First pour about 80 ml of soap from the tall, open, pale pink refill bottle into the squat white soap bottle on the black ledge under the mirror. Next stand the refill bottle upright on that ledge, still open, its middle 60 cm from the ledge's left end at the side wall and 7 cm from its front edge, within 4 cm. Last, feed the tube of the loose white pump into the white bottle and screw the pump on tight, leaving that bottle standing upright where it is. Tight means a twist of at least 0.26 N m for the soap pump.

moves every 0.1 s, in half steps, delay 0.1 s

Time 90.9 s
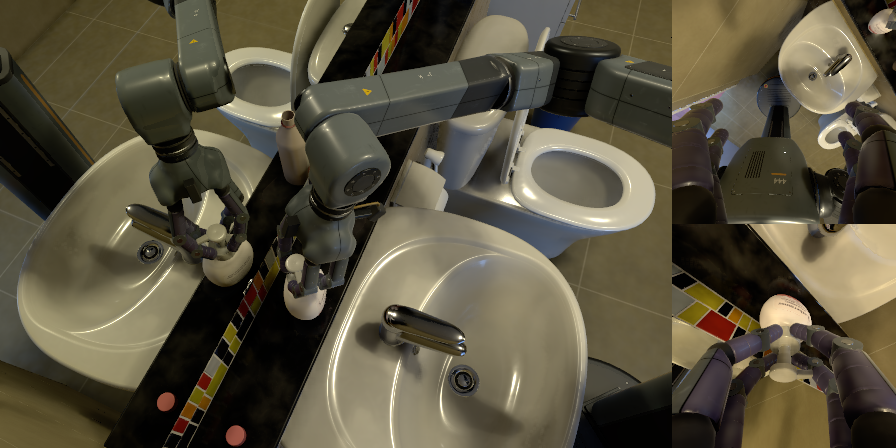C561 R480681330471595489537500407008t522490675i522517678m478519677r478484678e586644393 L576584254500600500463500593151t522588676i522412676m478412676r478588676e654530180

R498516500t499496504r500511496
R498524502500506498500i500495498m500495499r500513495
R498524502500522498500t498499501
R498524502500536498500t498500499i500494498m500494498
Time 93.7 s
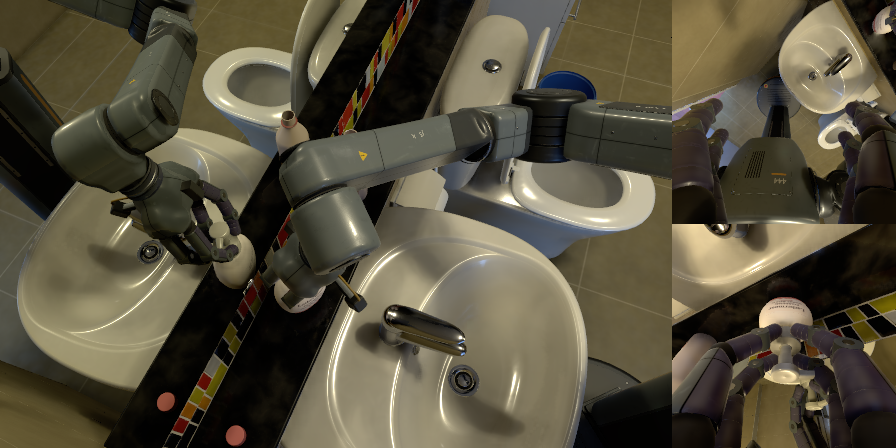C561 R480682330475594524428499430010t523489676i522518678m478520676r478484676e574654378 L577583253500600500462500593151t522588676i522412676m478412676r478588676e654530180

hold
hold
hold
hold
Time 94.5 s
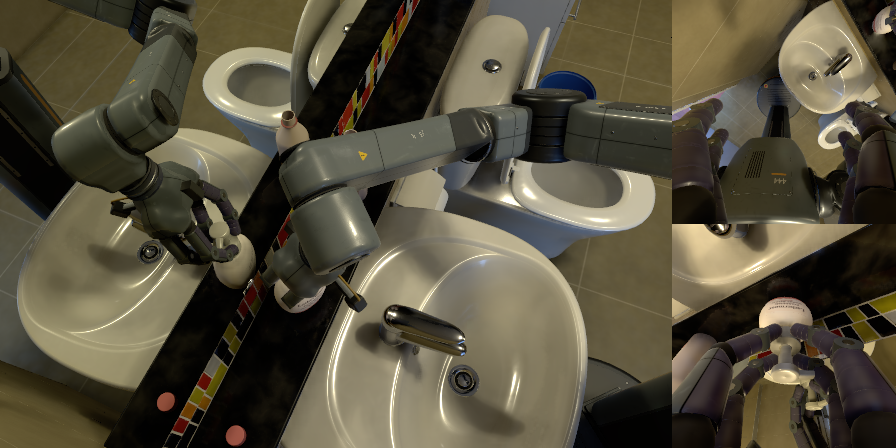C561 R480682330475594524428499430010t523489676i522518678m478520676r478484676e574654378 L577583254500600500462500593151t522588676i522412676m478412676r478588676e654530180

hold
hold
hold
hold
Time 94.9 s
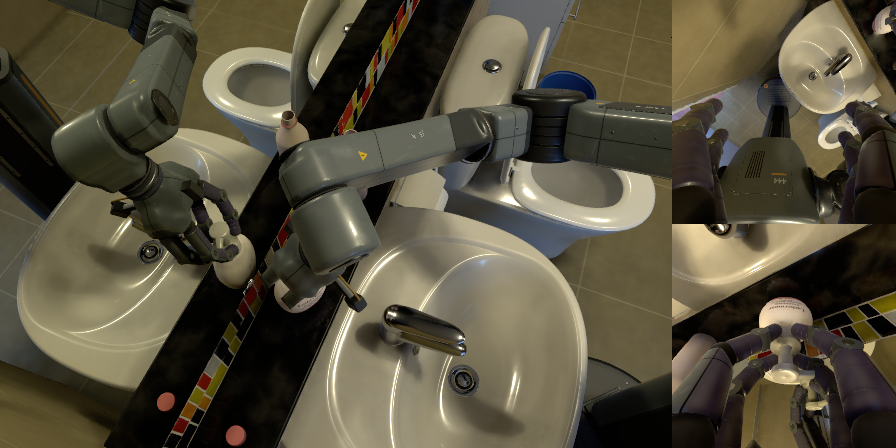C561 R480682330475594524428499430010t523489676i522518678m478520676r478484676e574654378 L577583254500600500462500593151t522588676i522412676m478412676r478588676e654530180

hold
hold
hold
hold
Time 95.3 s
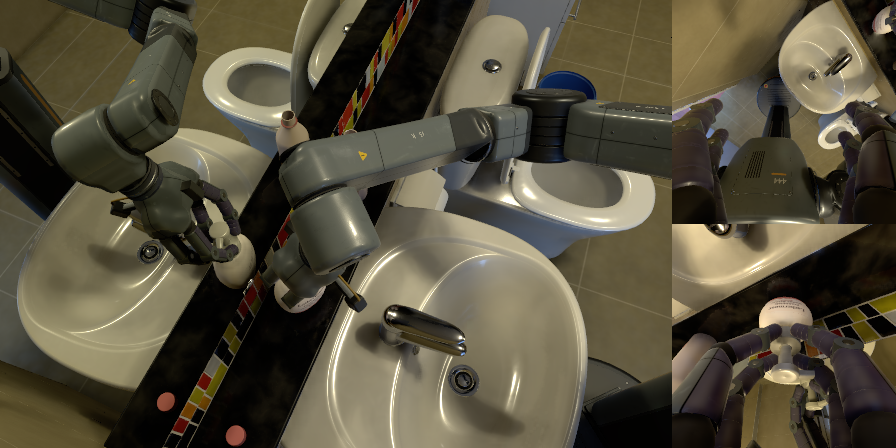C561 R480682330475594524428499430010t523489676i522518678m478520676r478484676e574654378 L577583254500600500463500593151t522588676i522412676m478412676r478588676e654530180

hold
hold
hold
hold
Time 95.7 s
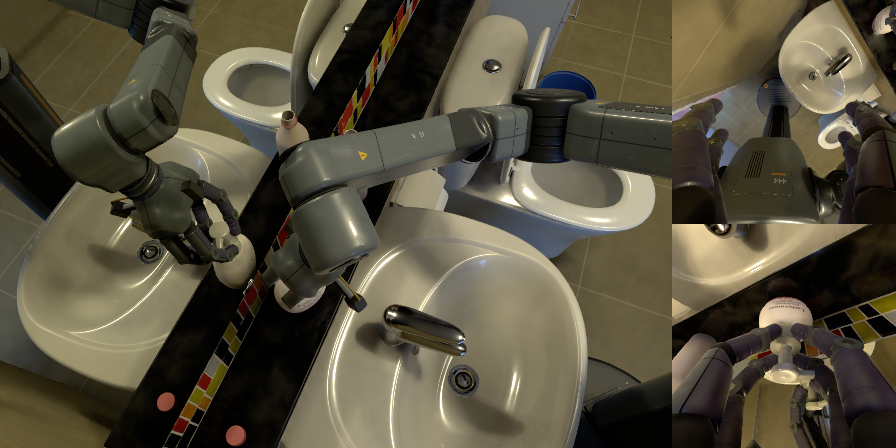C561 R480682330475594524428499430010t523489676i522518678m478520676r478484676e574654378 L577583254500600500462500593151t522588676i522412676m478412676r478588676e654530180

hold
hold
hold
hold
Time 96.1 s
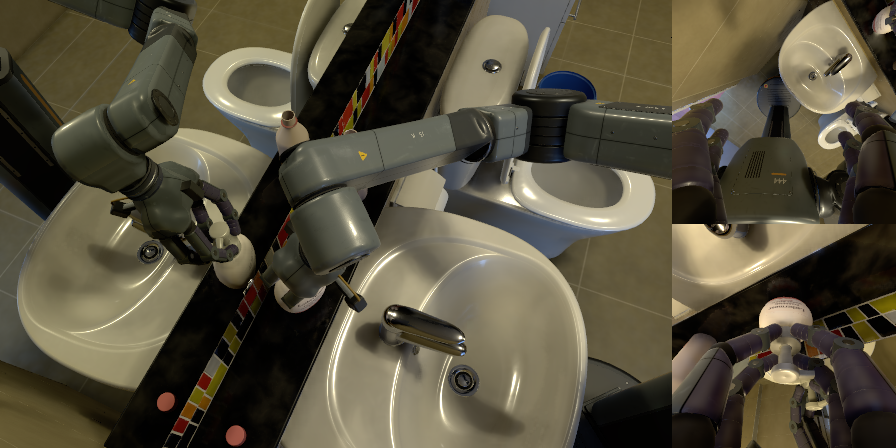C561 R480682330475594524428499430010t523489676i522518678m478520676r478484676e574654378 L577583253500600500462500593151t522588676i522412676m478412676r478588676e654530180

hold
hold
hold
hold
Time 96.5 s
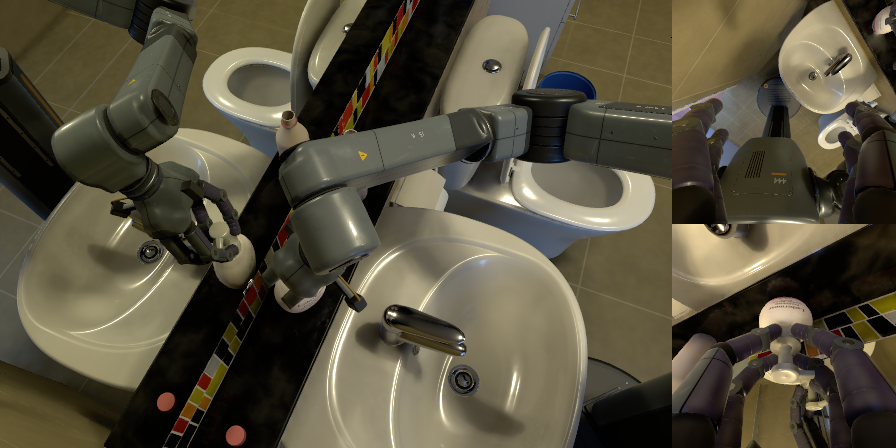C561 R480682330475594524428499430010t523489676i522518678m478520676r478484676e574654378 L577583253500600500462500593151t522588676i522412676m478412676r478588676e654530180

hold
hold
hold
hold
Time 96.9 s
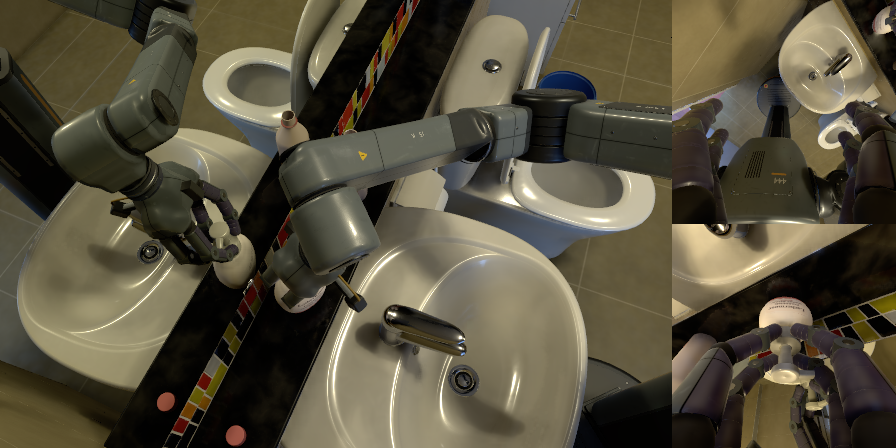C561 R480682330475594524428499430010t523489676i522518678m478520676r478484676e574654378 L577583253500600500462500593151t522588676i522412676m478412676r478588676e654530180

hold
hold
hold
hold
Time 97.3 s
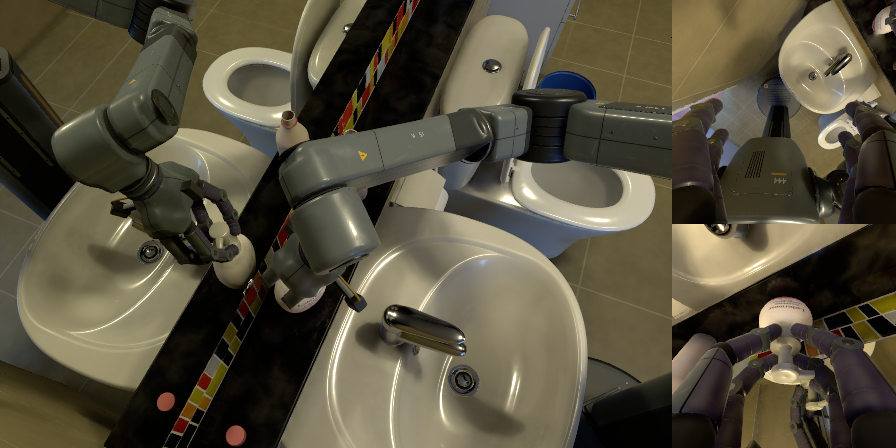C561 R480682330475594524428499430010t523489676i522518678m478520676r478484676e574654378 L577583253500600500462500593151t522588676i522412676m478412676r478588676e654530180

hold
hold
hold
hold
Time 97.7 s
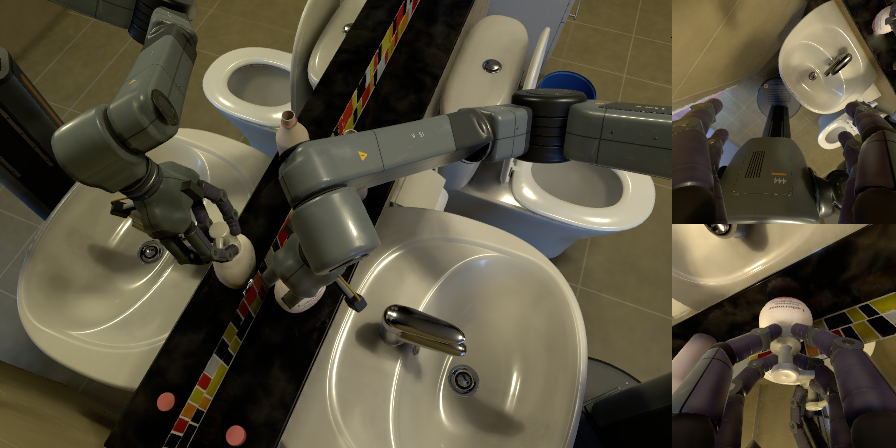C561 R480682330475594524428499430010t523489676i522518678m478520676r478484676e574654378 L577583253500600500462500593151t522588676i522412676m478412676r478588676e654530180

hold
hold
hold
hold
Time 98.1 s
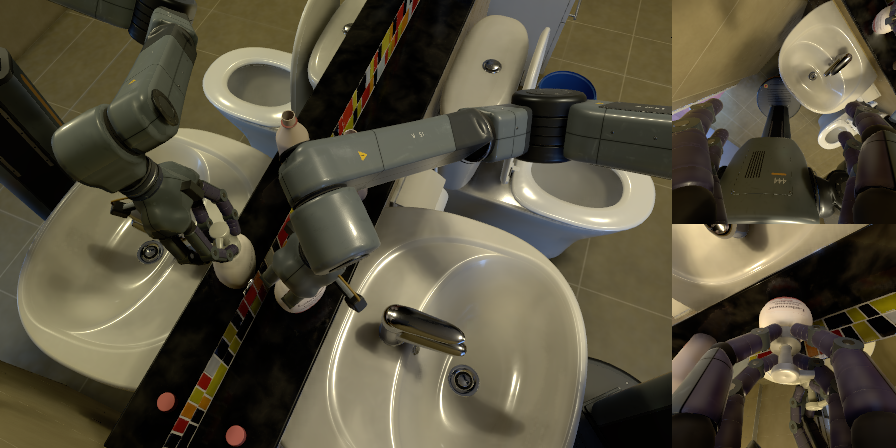C561 R480682330475594524428499430010t523489676i522518678m478520676r478484676e574654378 L577583253500600500462500593151t522588676i522412676m478412676r478588676e654530180

hold
hold
hold
hold
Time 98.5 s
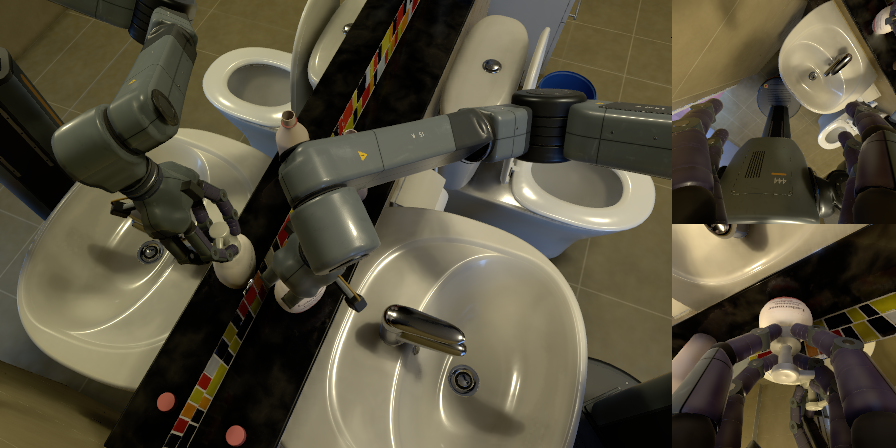C561 R480682330475594524428499430010t523489676i522518678m478520676r478484676e574654378 L577583253500600500462500593151t522588676i522412676m478412676r478588676e654530180

hold
hold
hold
hold
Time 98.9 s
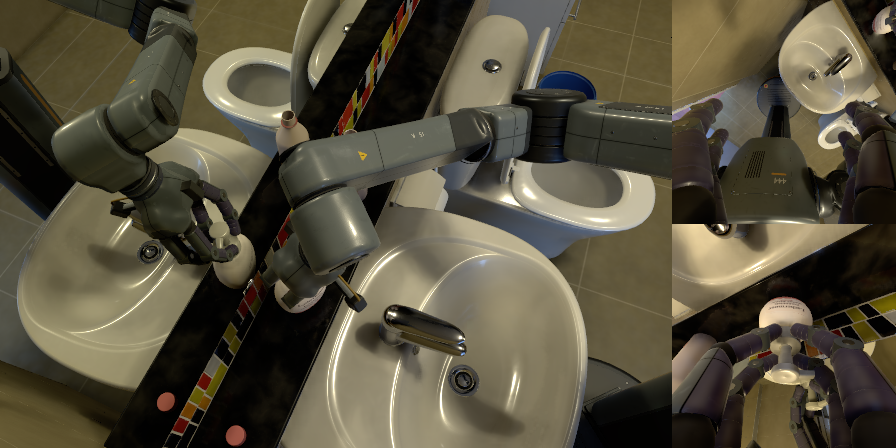C561 R480682330475594524428499430010t523489676i522518678m478520676r478484676e574654378 L577583253500600500462500593151t522588676i522412676m478412676r478588676e654530180

hold
hold
hold
hold
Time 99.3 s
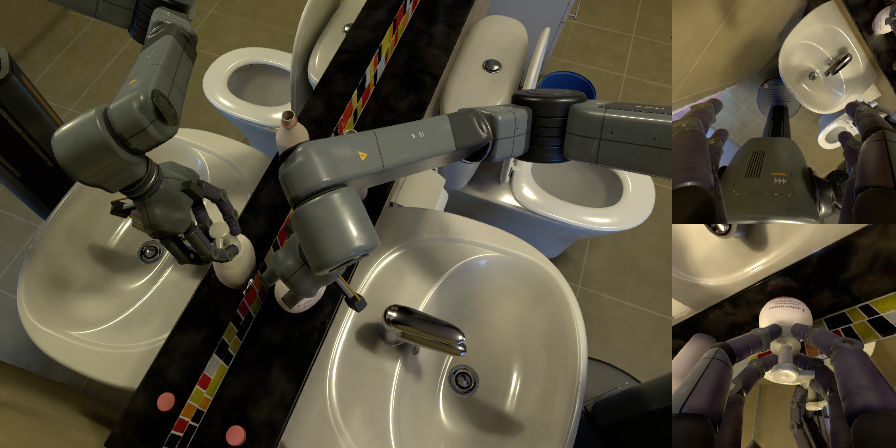C561 R480682330475594524428499430010t523489676i522518678m478520676r478484676e574654378 L577583253500600500462500593151t522588676i522412676m478412676r478588676e654530180

hold
hold
hold
hold
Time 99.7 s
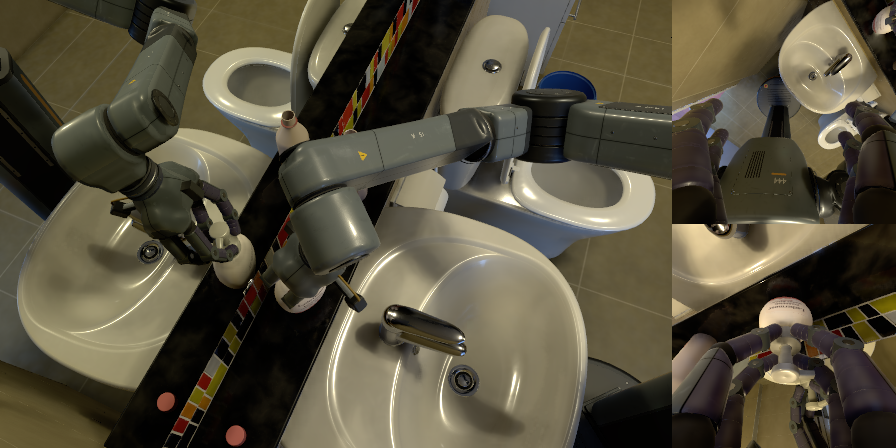C561 R480682330475594524428499430010t523489676i522518678m478520676r478484676e574654377 L577583253500600500462500593151t522588676i522412676m478412676r478588676e654530180

hold
hold
hold
hold
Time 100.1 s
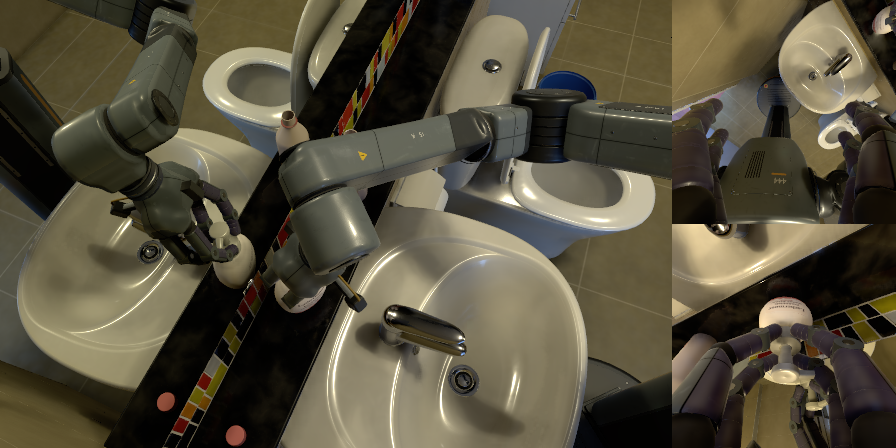C561 R480682330475594524428499430010t523489676i522518678m478520676r478484676e574654377 L577583253500600500462500593151t522588676i522412676m478412676r478588676e654530180

hold
hold
hold
hold
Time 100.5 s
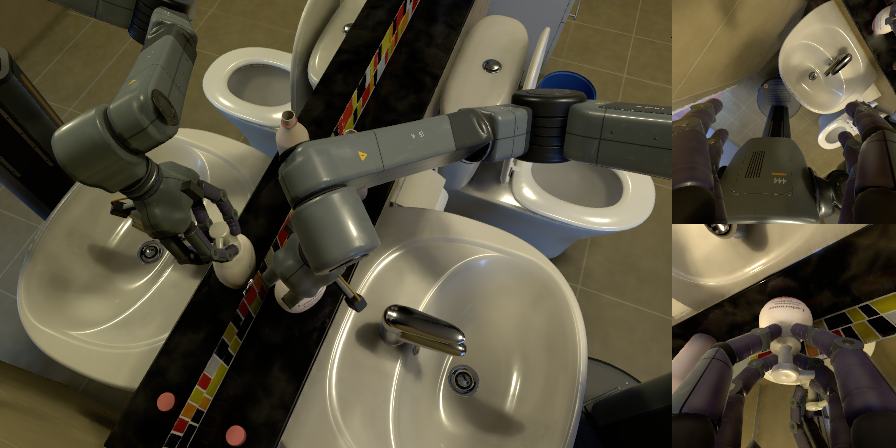C561 R480682330475594524428499430010t523489676i522518678m478520676r478484676e574654377 L577583253500600500462500593151t522588676i522412676m478412676r478588676e654530180

hold
hold
hold
hold
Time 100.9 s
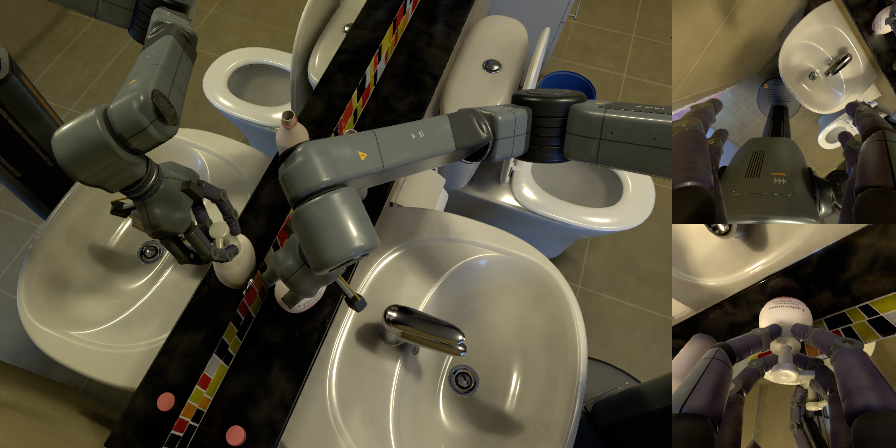C561 R480682330475594524428499430010t523489676i522518678m478520676r478484676e574654377 L577583253500600500462500593151t522588676i522412676m478412676r478588676e654530180

hold
hold
hold
hold
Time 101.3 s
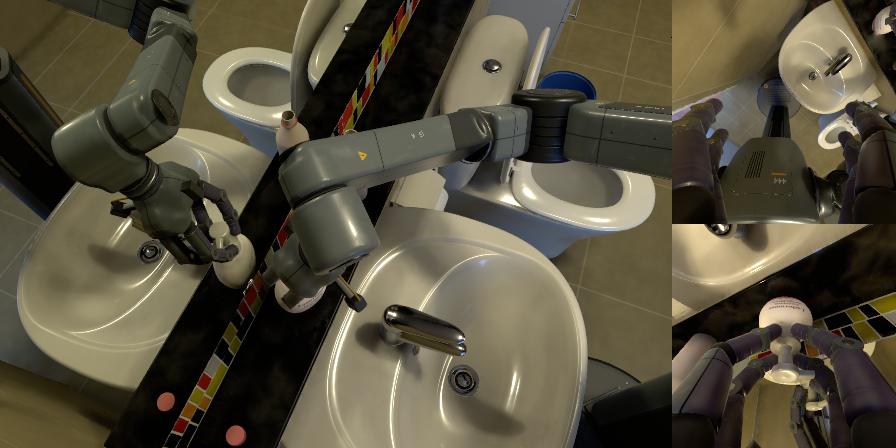C561 R480682330475594524428499430010t523489676i522518678m478520676r478484676e574654377 L577583253500600500462500593151t522588676i522412676m478412676r478588676e654530180

hold
hold
hold
hold
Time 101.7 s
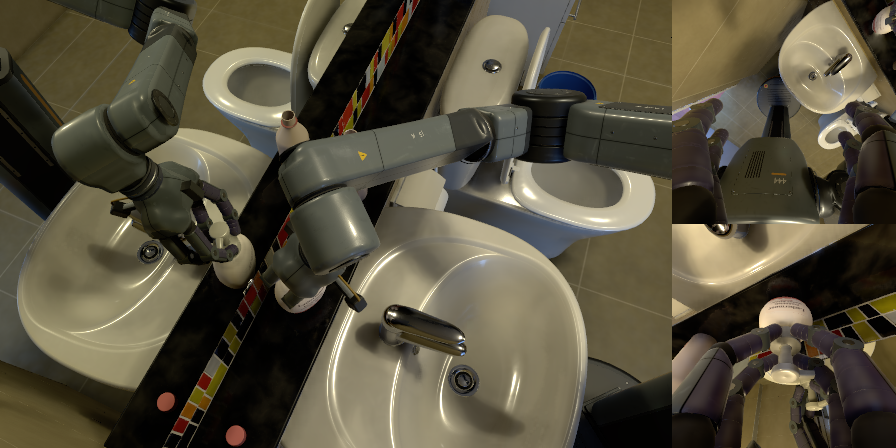C561 R480682330475594524428499430010t523489676i522518678m478520676r478484676e574654377 L577583253500600500462500593151t522588676i522412676m478412676r478588676e654530180

hold
hold
hold
hold
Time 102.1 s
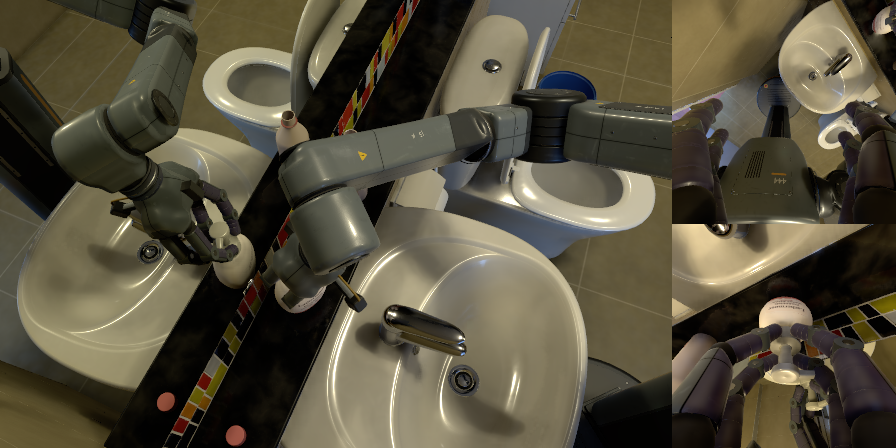C561 R480682330475594524428499430010t523489676i522518678m478520676r478484676e574654377 L577583253500600500462500593151t522588676i522412676m478412676r478588676e654530180

hold
hold
hold
hold
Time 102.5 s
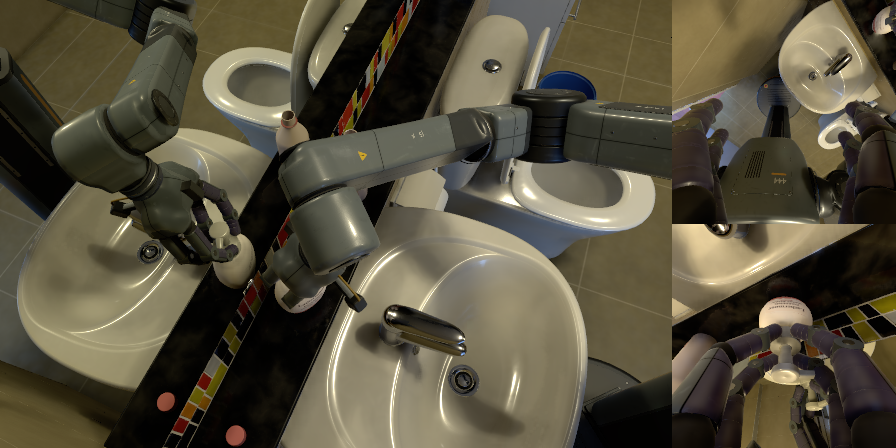C561 R480682330475594524428499430010t523489676i522518678m478520676r478484676e574654377 L577583253500600500462500593151t522588676i522412676m478412676r478588676e654530180

hold
hold
hold
hold
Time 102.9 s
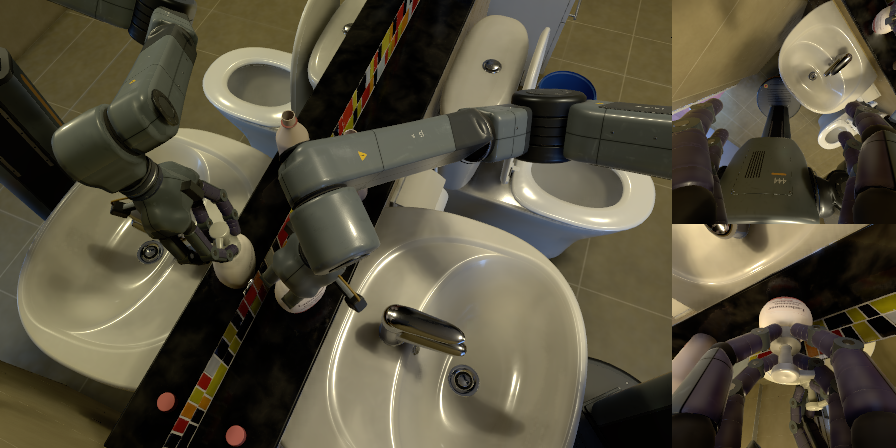C561 R480682330475594524428499430010t523489676i522518678m478520676r478484676e574654377 L577583253500600500462500593151t522588676i522412676m478412676r478588676e654530180

hold
hold
hold
hold
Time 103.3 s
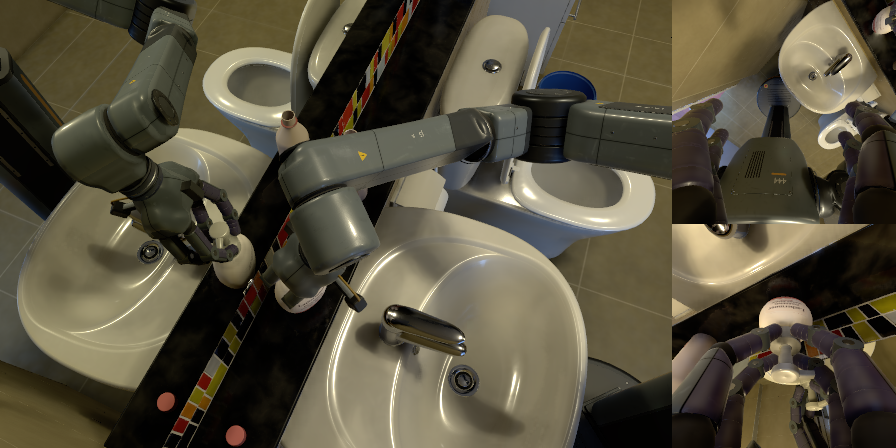C561 R480682330475594524428499430010t523489676i522518678m478520676r478484676e574654377 L577583253500600500462500593151t522588676i522412676m478412676r478588676e654530180

hold
hold
hold
hold
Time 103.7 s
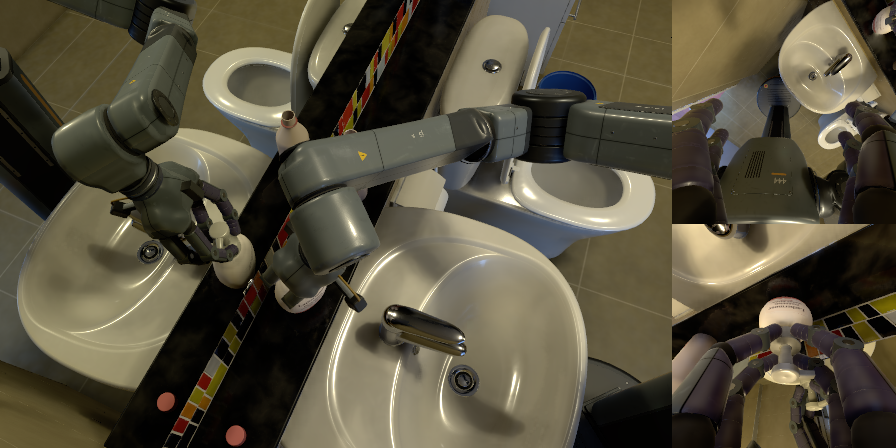C561 R480682330476594524428499430010t523489676i522518678m478520676r478484676e574654377 L577583253500600500462500593151t522588676i522412676m478412676r478588676e654530180

hold
hold
hold
hold
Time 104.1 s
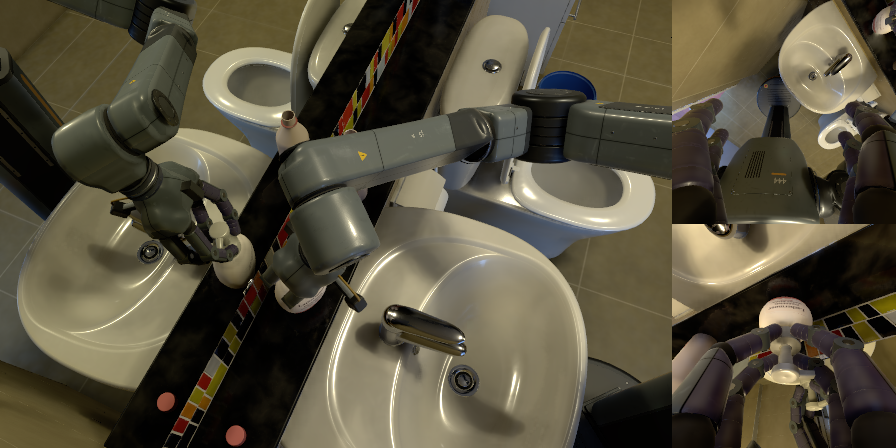C561 R480682330476594524428499430010t523489676i522518678m478520676r478484676e574654377 L577583253500600500462500593151t522588676i522412676m478412676r478588676e654530180

hold
hold
hold
hold
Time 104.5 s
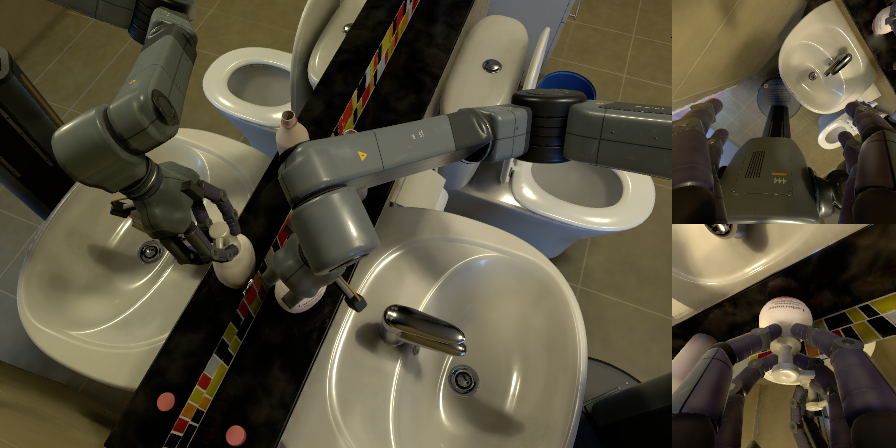C561 R480682330476594524428499430009t523489676i522518678m478520676r478484676e574654377 L577583253500600500462500593151t522588676i522412676m478412676r478588676e654530180

hold
hold
hold
hold
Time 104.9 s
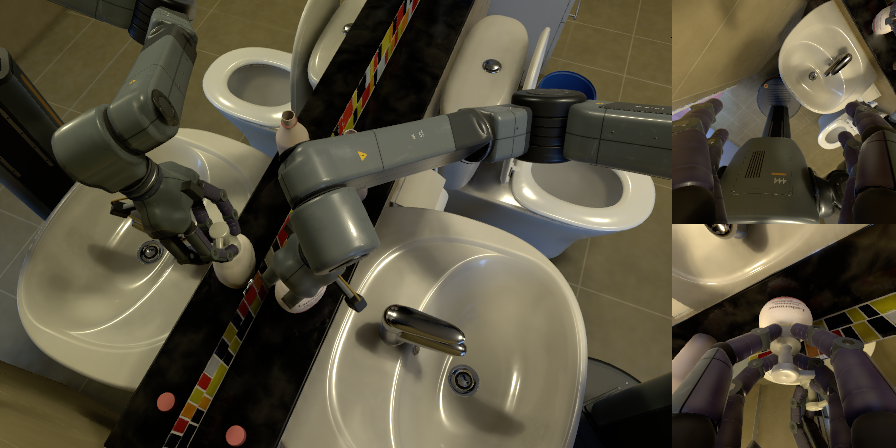C561 R480682330476594524428499430009t523489676i522518678m478520676r478484676e574654377 L577583253500600500462500593151t522588676i522412676m478412676r478588676e654530180

hold
hold
hold
hold
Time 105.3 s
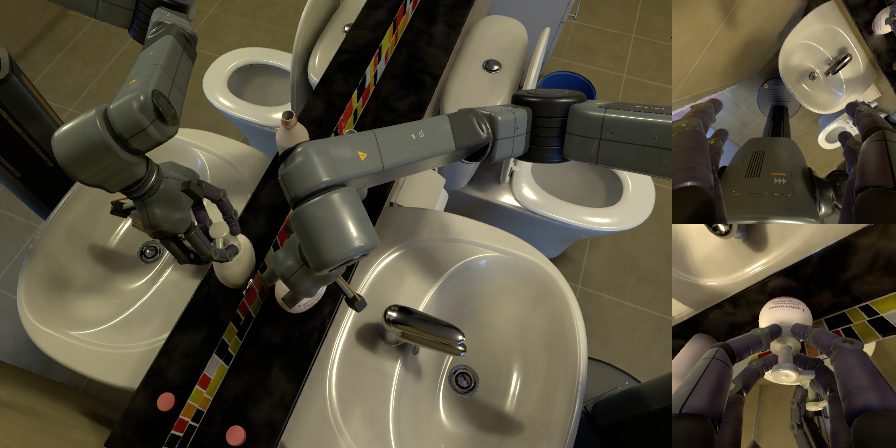C561 R480682330476594524428499430009t523489676i522518678m478520676r478484676e574654377 L577583253500600500462500593151t522588676i522412676m478412676r478588676e654530180

hold
hold
hold
hold
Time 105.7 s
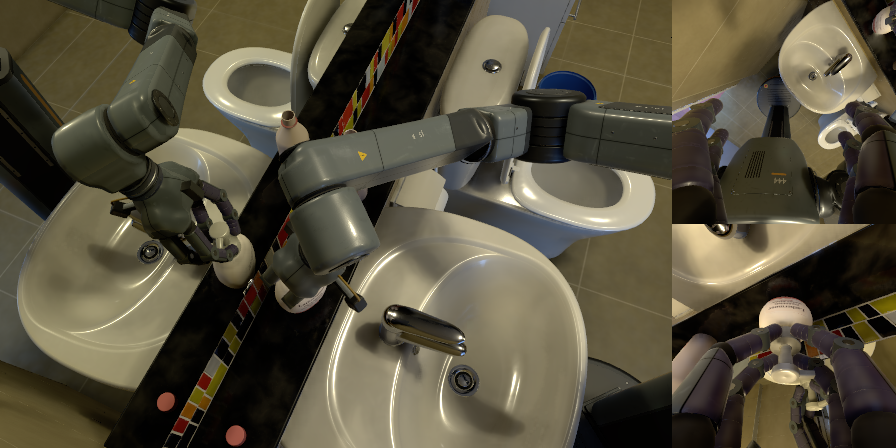C561 R480682330476594524428499430009t523489676i522518678m478520676r478484676e574654377 L577583253500600500462500593151t522588676i522412676m478412676r478588676e654530180

hold
hold
hold
hold
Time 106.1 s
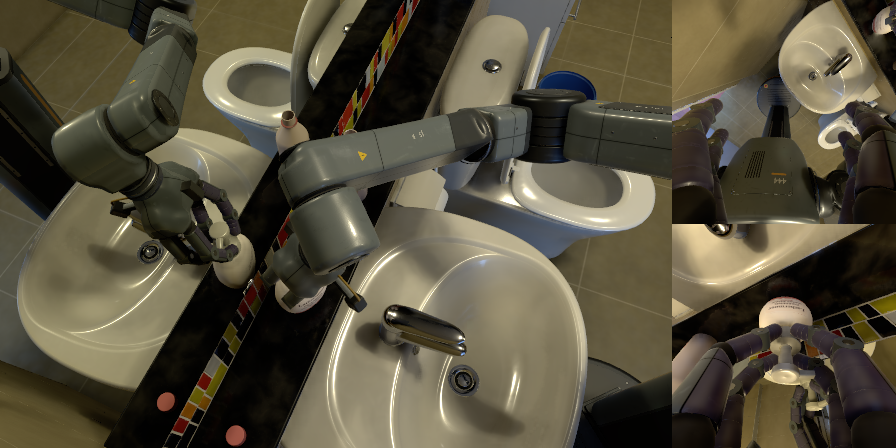C561 R480682330476594524428499430009t523489676i522518678m478520676r478484676e574654377 L577583253500600500462500593151t522588676i522412676m478412676r478588676e654530180

hold
hold
hold
hold
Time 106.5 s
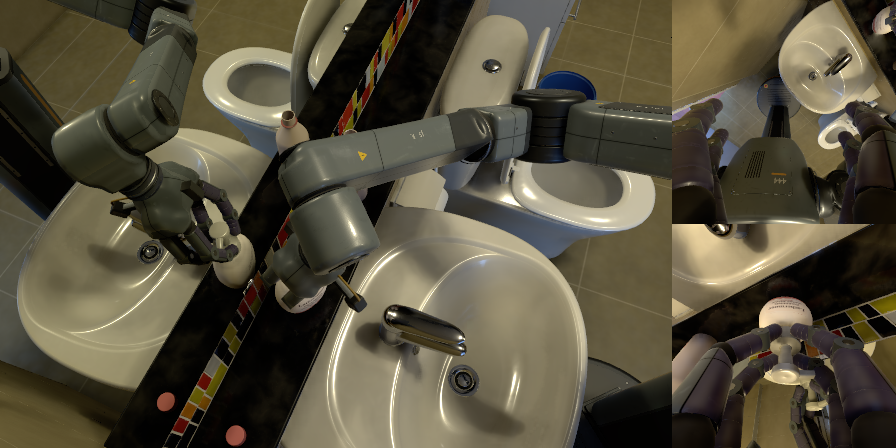C561 R480682330476594524428499430009t523489676i522518678m478520676r478484676e574654377 L577583253500600500462500593151t522588676i522412676m478412676r478588676e654530180

hold
hold
hold
hold
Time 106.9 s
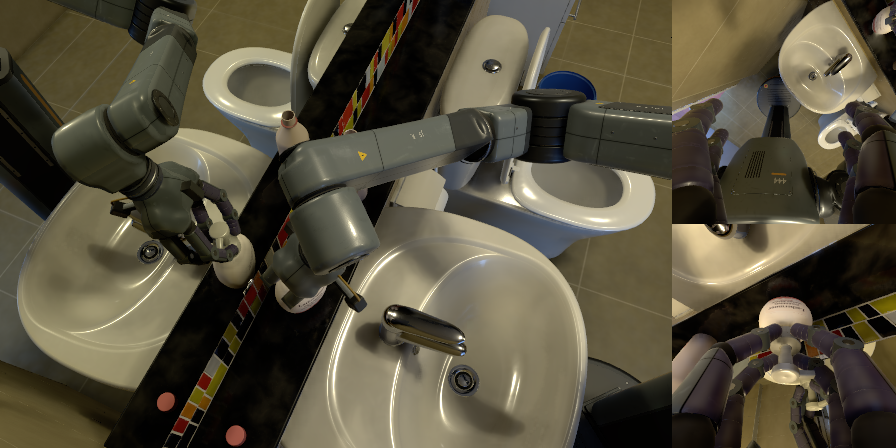C561 R480682330476594524428499430009t523489676i522518678m478520676r478484676e574654377 L577583253500600500462500593151t522588676i522412676m478412676r478588676e654530180

hold
hold
hold
hold
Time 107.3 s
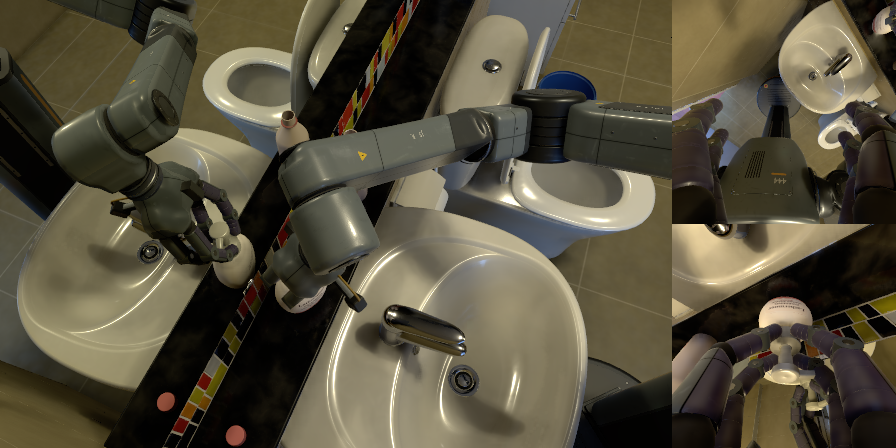C561 R480682330476594524428499430009t523489676i522518678m478520676r478484676e574654377 L577583253500600500462500593151t522588676i522412676m478412676r478588676e654530180

hold
hold
hold
hold
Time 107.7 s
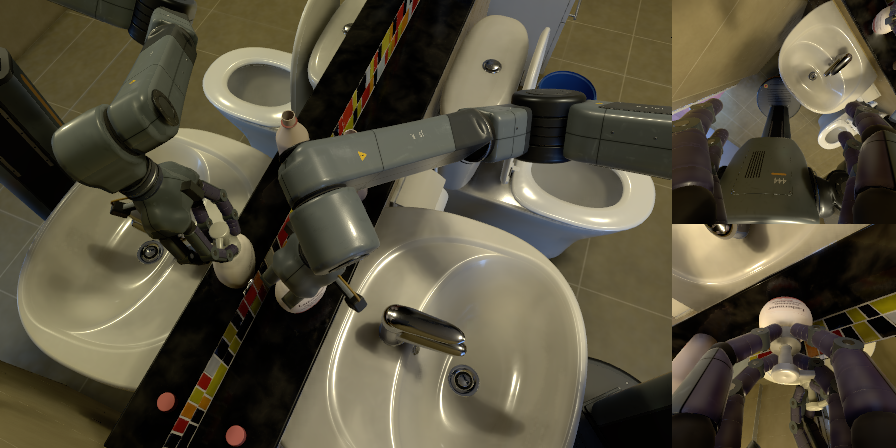C561 R480682330476594524428499430009t523489676i522518678m478520676r478484676e574654377 L577583253500600500462500593151t522588676i522412676m478412676r478588676e654530180

R500530502
R500520500497500493500
R498512500499500494500r500506500
R498504500503496496500t499499501r500509499e493488503
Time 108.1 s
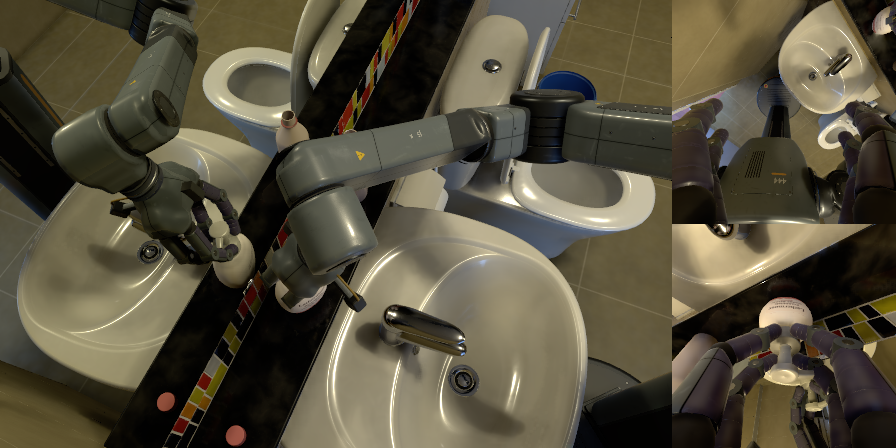C561 R480682330477594524428500430009t523489676i522517678m478519676r478484677e574654377 L577584254500600500462500593151t522588676i522412676m478412676r478588676e654530180

R500502500503488496500t498499500e499476518
R504504501498478498500t497500500i500494498m500494499r500512496
R506504503498464500500t497501499r500513495
R506504503498452500500t498502499
